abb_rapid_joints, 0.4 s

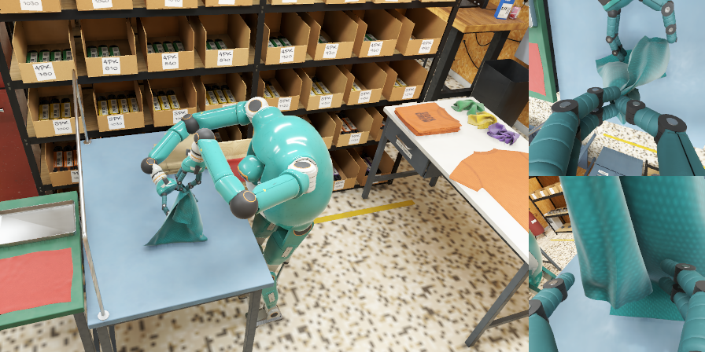R joints 71 40 -64 73 141 -69 13, 443 26 933, -41 82 -39, 91 36 -21, 100, tips 0 -59 145, 12 58 147, -12 58 146. L joints 101 54 -58 113 89 -99 81, 448 91 1103, 31 -1 -95, -95 0 -31, 0, tips 0 7 143, 12 -4 144, -12 -4 144. Torso joints 474. Base. Camera 727 1341 2279, -33 -68 -65, -93 36 10
T_ROB_R: MoveAbsJ [71.5,39.8,-64.4,73.1,141.2,-69.0,13.1], vmax, fine, tool0;
T_ROB_R: g_MoveTo 100.2;
T_ROB_R: Set_thumb [0.0,-59.2,145.3];
T_ROB_R: Set_index [11.5,58.1,146.7];
T_ROB_R: Set_middle [-11.5,58.1,146.4];
T_ROB_L: MoveAbsJ [101.4,53.6,-58.4,113.2,88.6,-99.3,81.4], vmax, fine, tool0;
T_ROB_L: g_MoveTo 0.0;
T_ROB_L: Set_thumb [0.0,6.7,143.4];
T_ROB_L: Set_index [11.5,-4.1,144.4];
T_ROB_L: Set_middle [-11.5,-4.4,144.3];
Set_torso [473.7];
Set_base [0.0,0.0,0.0];

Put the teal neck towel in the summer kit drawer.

T_ROB_R: MoveAbsJ [71.3,39.6,-64.5,73.3,141.0,-68.6,13.2], vmax, fine, tool0;
T_ROB_R: g_MoveTo 83.8;
T_ROB_R: Set_thumb [0.0,-48.3,145.3];
T_ROB_R: Set_index [11.5,48.1,146.7];
T_ROB_R: Set_middle [-11.5,47.6,146.4];
T_ROB_L: Set_thumb [0.0,-13.1,132.1];
T_ROB_L: Set_index [11.5,10.4,137.1];
T_ROB_L: Set_middle [-11.5,9.9,137.5];
Set_base [-0.1,0.0,0.0];
